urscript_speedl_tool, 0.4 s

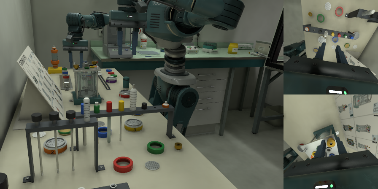R -300 251 1137, 0 100 0, -98 0 -19, 34. L -41 117 778, 0 100 -1, -96 0 -27, 34. Base. Camera 449, 2 32 95, 100 -5 0

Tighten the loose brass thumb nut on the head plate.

speedl(in_tool([-0.001, 0.000, 0.000, 0.00, 0.00, -1.97]), a=5) # right
rq_move(177) # right
speedl(in_tool([0.000, 0.000, 0.000, 0.00, 0.00, 0.00]), a=5) # left
rq_move(177) # left
set_base([0.000, 0.000, 0.000])
